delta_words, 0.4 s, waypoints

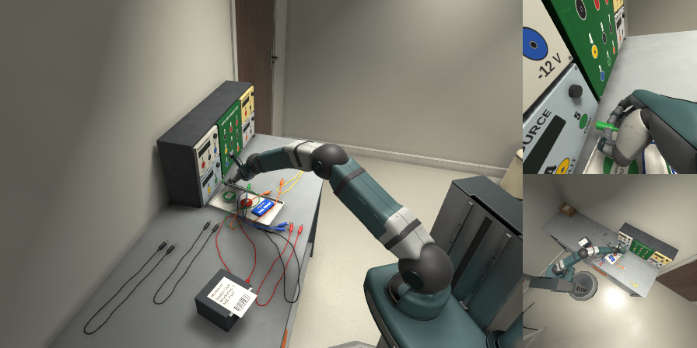R -146 815 1068, -74 67 -3, 30 38 88, 2, tips 18 34 106, 19 57 109, 7 45 63. Base. Camera 857, 0 58 81, 100 0 0

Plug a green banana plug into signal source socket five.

R left 1 up 1 away 2 tipaway 0 close 2t500505498i501495497m500500500 B500500500
